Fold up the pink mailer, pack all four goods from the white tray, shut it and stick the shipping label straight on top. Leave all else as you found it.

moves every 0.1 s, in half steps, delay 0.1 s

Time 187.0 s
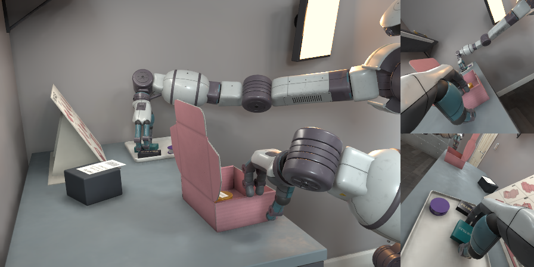C513 R444600649500600500491500400054t522520653i530595655m506593654e551562671 L529590472483589543532546417050t522477653i530407655m506407654e645598423

Rt500499500i500495500m500501500 Lm499499500
Rt500502500i500499500m500499500
Rt500507499i500497499m500498499
Rt501513498i500495499m500496499 Lm500499501
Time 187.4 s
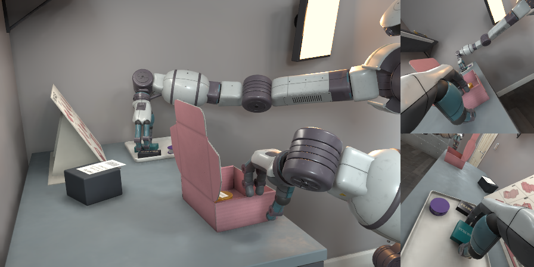C513 R444600649500600500491500400053t521519654i530592655m506592655e551562671 L529591472483589543532546417050t522477653i530407655m506406654e645598423

Rt501513498i500493499m500496499 Li501510499
R498492498t501513498i500492499m500495499
R498472498
R498448498
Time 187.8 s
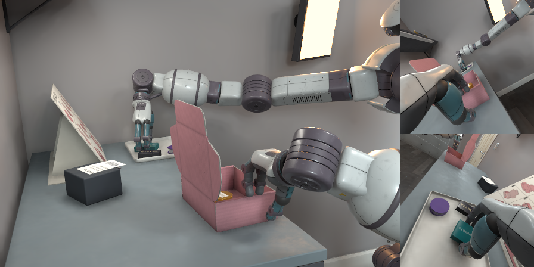C513 R444599649500600500491500400050t522522653i530592654m505592654e551562671 L529590472483589543532546417050t522477653i530407655m506407655e645598423

R498432498
R498446498
R498474498
Lm499499500
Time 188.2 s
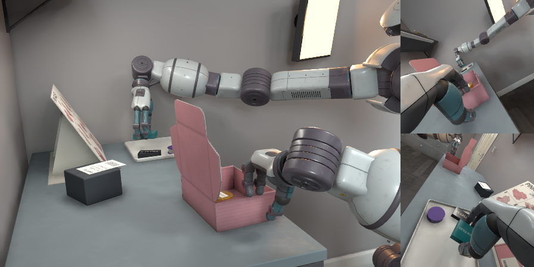C513 R445588649499600500491500400050t522522653i530592654m505592655e550556670 L529590472483589543532546417050t522477653i530407655m506407655e645598423

R496502500
Li500511499
hold
R505494488500504500500e510512523
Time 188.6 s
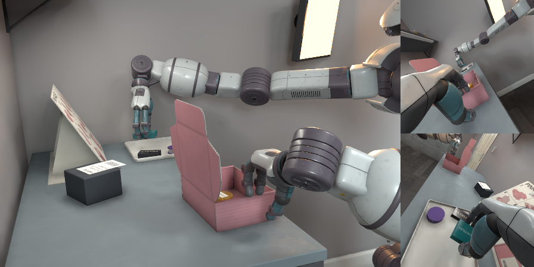C513 R444587649500600500491500400050t522522653i530592654m505592655e550555670 L529590472483589543532546417050t522477653i530407655m505407654e645598423

R517482470500512500500e525534553
R531474455498518502500
R543470438496522504500 Lm501500500
R552468425494528503500
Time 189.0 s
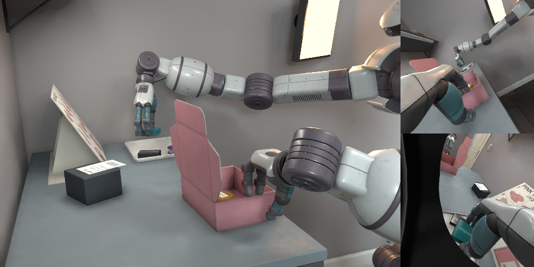C513 R449583642499600500481500402050t522522653i530592654m505592655e554561679 L529590472483589543532546417050t522477653i530407655m505407654e645598423

R561476414494530503500 Li500510498
R566486408494530503500
R566492406492530501500e536536544
R564494406492532501500
